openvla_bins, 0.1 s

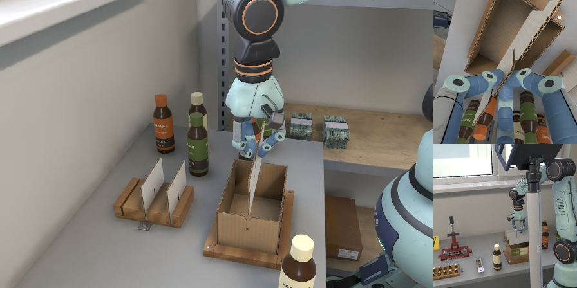R 72 11 650, 8 81 58, -97 -8 24, 0, tips 0 -9 145, 6 5 144, -6 5 144. Base. Camera 1399, -1 -84 -54

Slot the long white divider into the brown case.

128 134 132 128 128 128 0 128 128 128 128 128 128 128 128 128 128 128 128
